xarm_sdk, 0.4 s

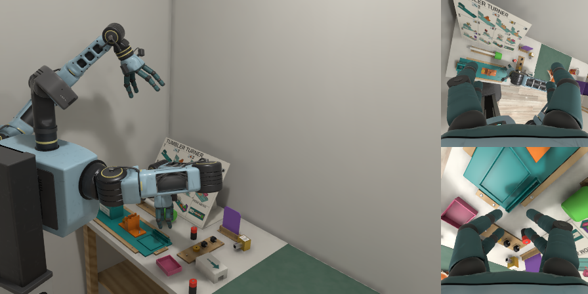R 400 -205 876, 8 -9 -99, 89 45 3, 37, tips 18 -27 131, 19 26 131, -19 26 131, -19 -26 131. L 455 -69 1367, 35 -36 -87, -7 -93 36, 112, tips 19 66 131, 19 -66 131, -19 -66 131, -19 66 131. Base. Camera -724 -929 1697, 85 39 -35, 44 -90 7
right.set_servo_cartesian([400.3, -204.8, 876.1, 178.1, 6.5, 116.4])
right.set_gripper_position(281)
right.move_thumb(18.4, -26.6, 131.2)
right.move_index(18.6, 26.5, 131.2)
right.move_middle(-18.6, 26.2, 131.1)
right.move_ring(-18.6, -26.4, 131.0)
left.set_servo_cartesian([454.6, -68.6, 1367.5, 157.7, -20.6, 4.1])
left.set_gripper_position(850)
left.move_thumb(18.6, 66.1, 131.0)
left.move_index(18.6, -66.1, 131.0)
left.move_middle(-18.6, -66.1, 131.0)
left.move_ring(-18.6, 66.1, 131.0)
base.move(0.0, 0.0, 0.0)

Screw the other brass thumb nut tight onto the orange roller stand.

right.set_servo_cartesian([396.5, -259.4, 865.5, 178.7, 5.7, 83.8])
right.set_gripper_position(279)
right.move_thumb(18.4, -26.7, 131.2)
right.move_index(18.6, 26.6, 131.2)
right.move_middle(-18.6, 26.3, 131.1)
right.move_ring(-18.6, -27.0, 131.0)
left.set_servo_cartesian([454.6, -68.5, 1367.4, 157.7, -20.7, 4.1])
base.move(0.0, 0.1, 0.0)
